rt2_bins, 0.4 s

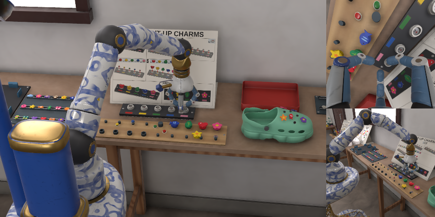R 531 -248 48, 0 1 -100, 100 5 0, 31, tips 0 -23 132, 20 12 132, -20 11 132. Base. Camera -1129 -495 1236, 80 15 -58, 16 -99 -4

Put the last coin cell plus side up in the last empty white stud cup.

0 86 68 125 128 127 175 199 128 128 128 128 128 128 128 128 128 128 128 128
